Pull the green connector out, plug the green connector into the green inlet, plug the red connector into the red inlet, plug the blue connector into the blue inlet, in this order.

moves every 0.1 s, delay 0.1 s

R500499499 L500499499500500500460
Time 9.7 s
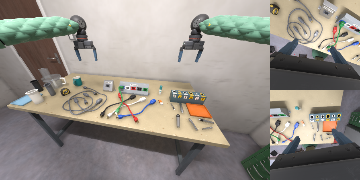C533 R595548411500600500600500499110e663512306 L414548421500600500600500499110e346511314

L504501500500500500460
L509506503499501500460
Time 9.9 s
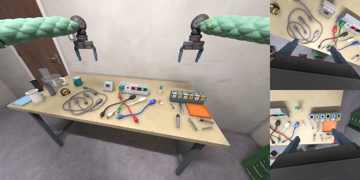C533 R595548411500600500600500499110e663512306 L415548421500600500600500499110e347511315

R500498498 L515512506498502500500
L520518509497502500463
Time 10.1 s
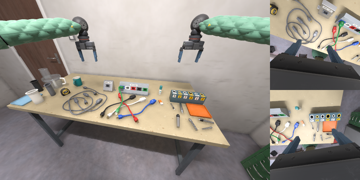C533 R595548411500600500600500499110e663512306 L417550422500600499600500498078e348512316

L526523512496502501500
L531526514496503501500
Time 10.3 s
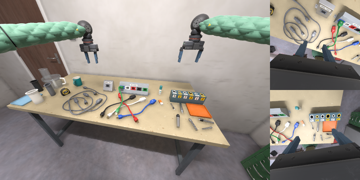C533 R595548411500600500600500499110e664512306 L422555425500600496600500497052e351513320

L534529515496503500500e533510533
L535531516496503500500e537511535
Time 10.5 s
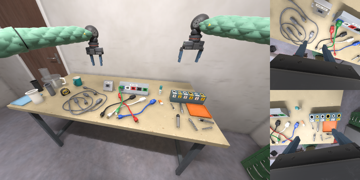C533 R594548411500600500600500499110e663512305 L431563429499600492600501494052e359515328

L536531516496504501500e540513535
L537532517495504501500e543517536
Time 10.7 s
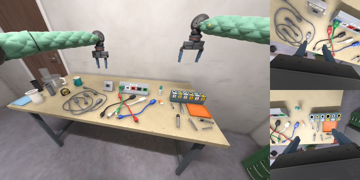C533 R595547411500600500600500499110e663512305 L438570433498599488600501491052e366516334

R499498499 L537532517495503500500e544519535
L535532517495503500500e545520533
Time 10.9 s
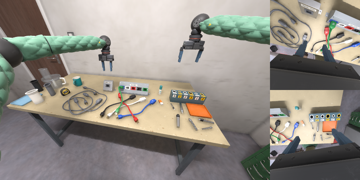C533 R595548411500600500600500499110e663512305 L445575436497599485599501489052e370518338

L534534516496504500500
L533535514496504500500
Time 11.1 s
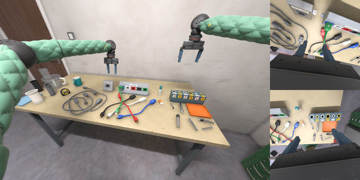C533 R594548411500600500600500499110e663512305 L452583440497598481599501486052e378521344

L529535511496503500500
L523535507497502500500
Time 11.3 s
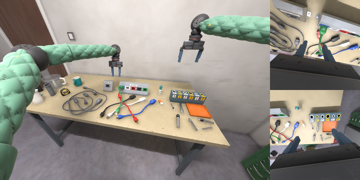C533 R594548411500600500600500499110e663512305 L460591443496597478599500483052e386526349

L516533503498501500500
R498498498 L511530500499501500500e522520512
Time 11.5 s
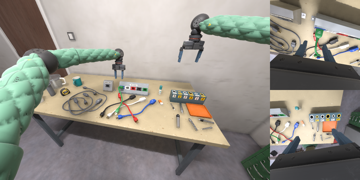C533 R594548410500600500600500499110e663512305 L464599444496597476598500482052e392531353

L507523499
L504517498500501500500
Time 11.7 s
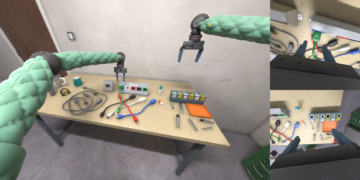C533 R594548410500600500600500499110e663512305 L466605444495597475598500482052e394534354

L502509498
hold
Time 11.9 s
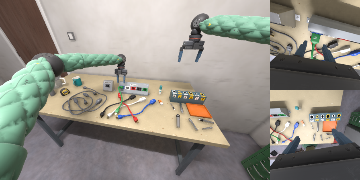C533 R594548410500600500600500499110e663512305 L467609444495597475598500481052e396536355

L499499499
R499498499
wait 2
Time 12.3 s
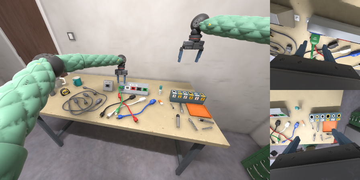C533 R594548411500600500600500499110e663512305 L467609444495597475598500481052e396536355

hold
L498497498
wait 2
